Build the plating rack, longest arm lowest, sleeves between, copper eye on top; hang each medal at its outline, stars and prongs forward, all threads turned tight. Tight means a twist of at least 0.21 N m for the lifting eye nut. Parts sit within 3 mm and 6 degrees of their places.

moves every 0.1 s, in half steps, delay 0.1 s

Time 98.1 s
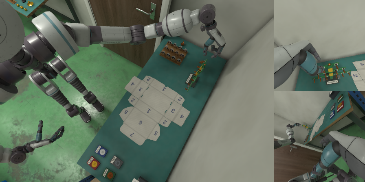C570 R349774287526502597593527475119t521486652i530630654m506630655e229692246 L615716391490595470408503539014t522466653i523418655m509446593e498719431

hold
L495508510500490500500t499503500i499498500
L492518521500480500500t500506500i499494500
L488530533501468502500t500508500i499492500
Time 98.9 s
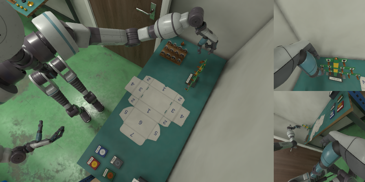C570 R349774287526502597593527475119t521486652i530630654m506630655e229692246 L611725403502595468400502502026t521474653i522410655m509446593e489731435

L475554565503436501500e449564494
L476554564503436501500
L478554563503436501500
L478554563503434501500
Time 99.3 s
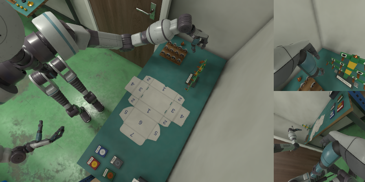C570 R349774287526502597593527475119t521486652i530630654m506630655e229692245 L606736417516595472410502456026t521474653i522409655m509446593e477745435

L475554562502434503500
L477554561502436503500
L479554560503436501500
L479556560503434501500e489518474
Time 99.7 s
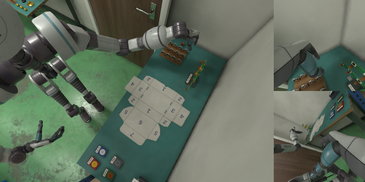C570 R349774287526502597593527475119t521486652i530630654m506630655e229692245 L602747431526595482440502420026t521474653i522409655m509446593e471753430

L479556560504434502500e498510473
L480554559502436503500e508506471
L480556559502436503500e513502468
L480554559502434503500e519496470
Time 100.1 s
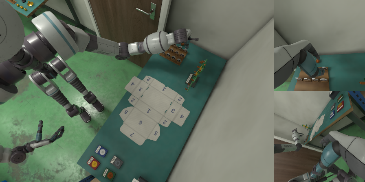C570 R349774287526502597593527475119t521486652i530630654m506630655e229692245 L596760447531595498489501401026t521474653i522409655m509446593e470757423

L482552558503436501500
L484550554503442501500
L487542548502448503500
L492530536501460502500
